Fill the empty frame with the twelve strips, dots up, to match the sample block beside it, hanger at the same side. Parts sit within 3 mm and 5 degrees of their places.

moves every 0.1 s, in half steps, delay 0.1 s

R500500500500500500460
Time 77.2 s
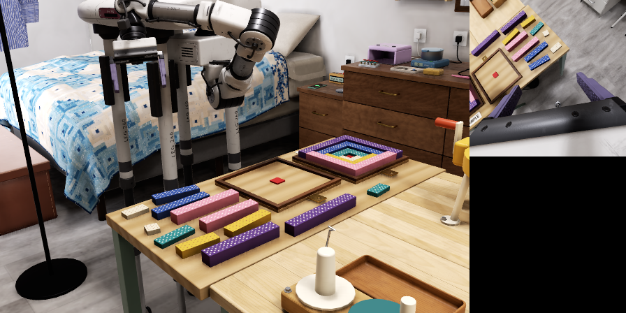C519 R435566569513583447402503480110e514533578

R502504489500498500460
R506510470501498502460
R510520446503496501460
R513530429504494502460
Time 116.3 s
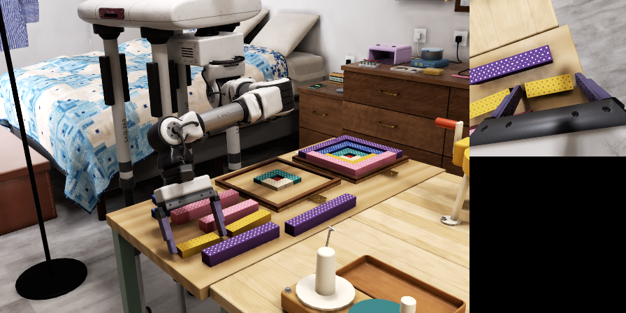C519 R475627474526589461417500445105e522573563

R500500500500500500460
R500500500500500500460
R500500500500500500490
R500500500500500500490
R500500500500500500490
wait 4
R500462500
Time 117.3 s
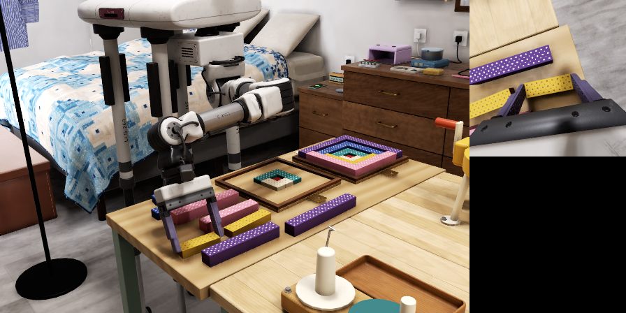C519 R475627474526589461417500445088e522573563

R502430503
R517432522
R537460545500498500500
R556480564500496500500
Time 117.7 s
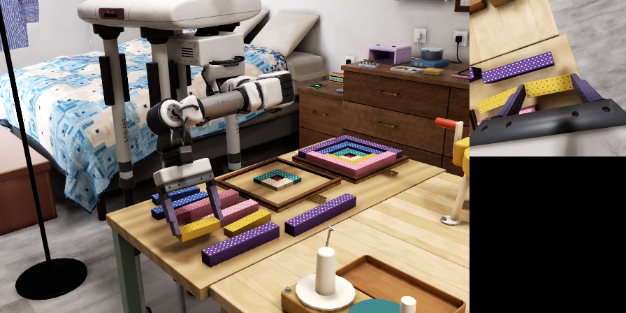C519 R477616477526588461417500445088e527567567

R564488576500496500500e581490550
R568492582503494501500
R570496581503494501500
R569496579
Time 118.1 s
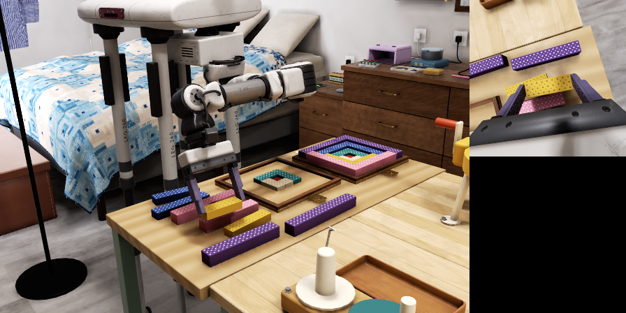C519 R491613492527589462419500442088e544564578

R567498581502496499500
R568500582502494499500
R570502581500494500500
R570502581500494500500
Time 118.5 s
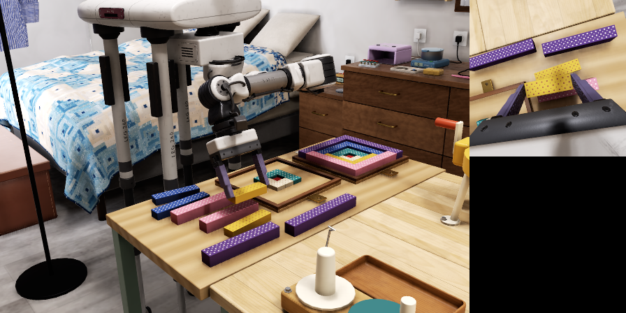C519 R503613507528589463420500440088e555563590

R567504581
R567506581503496501500
R567508578503494501500
R565512574502494499500
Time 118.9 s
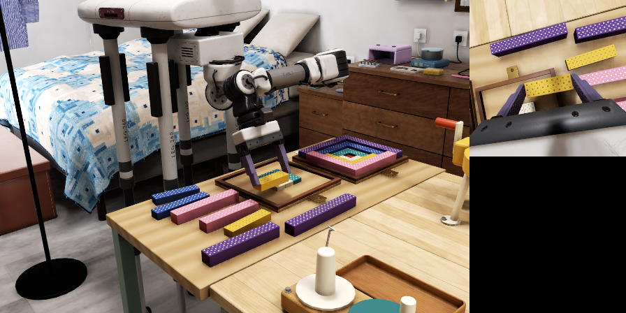C519 R520614525529589464422500437088e569563613

R558518567e533522584
R545526554500496500500e525526567
R531530537e516522547
R516522521e506510524
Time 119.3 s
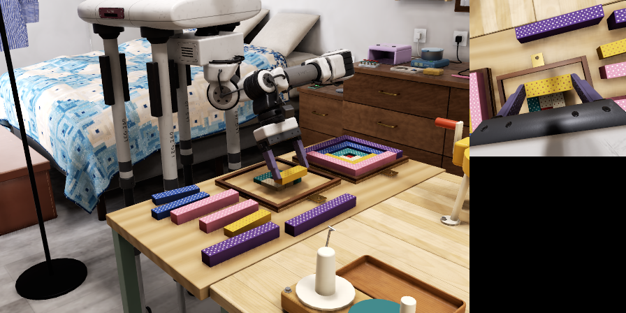C519 R530617537530589465424500435088e574567625

hold
hold
hold
R500512500
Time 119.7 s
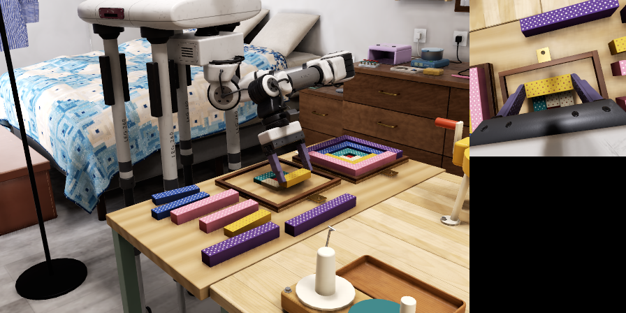C519 R532620540530589465425500434088e575568629

R499524503
R499526503
R498518501
R497510502
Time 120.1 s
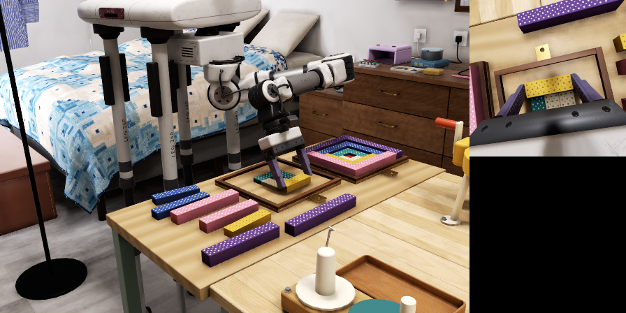C519 R532624540530589465425500434088e575570629

R498506501
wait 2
R500502500500500500510
R500502500500500500509
hold
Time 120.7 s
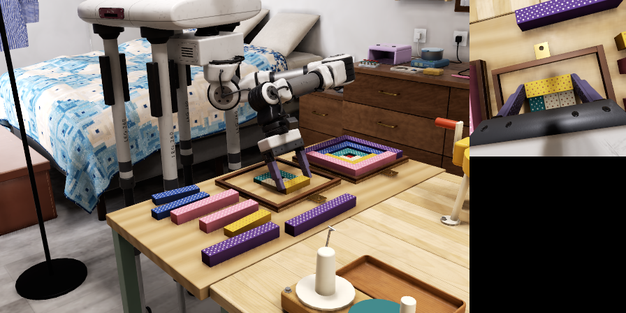C519 R532625540530589465424500434088e575571629

hold
hold
hold
R500482500
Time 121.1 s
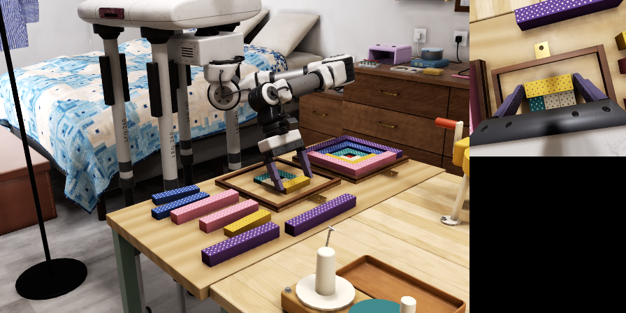C519 R532625540530589465425500434097e575571629

R500452500
R500446500
R500470500
hold
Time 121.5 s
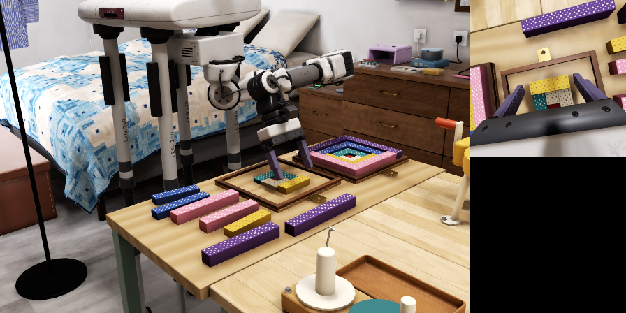C519 R532617540530589465425500434097e574567629

hold
hold
R493500490500510500460
R486500478500520500460
R479500468500530500460
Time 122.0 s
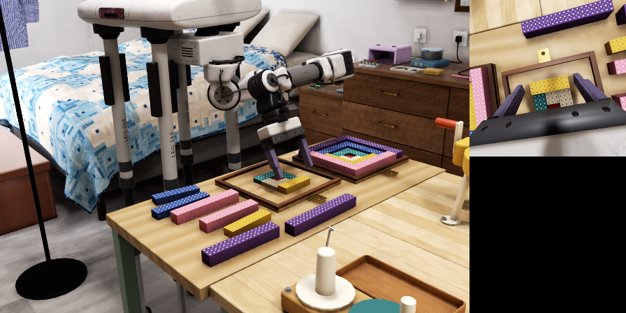C519 R531617539528589464422500438097e574567628

R475500461500536500500
R473500458500538500460
R473500458501538502463
R471500459501538502500
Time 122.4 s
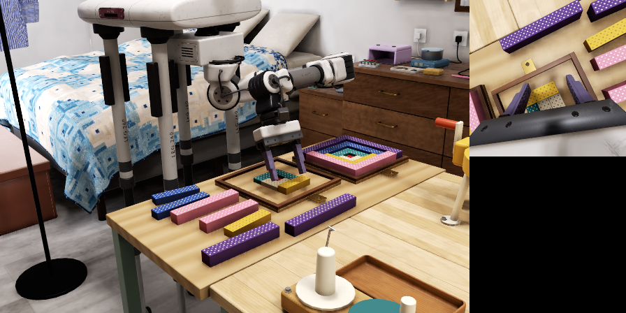C519 R525617531518589458408500460058e574570624

R471500459500540500500
R471500459500540500500
R473500458500538500500
R473500458500538500500
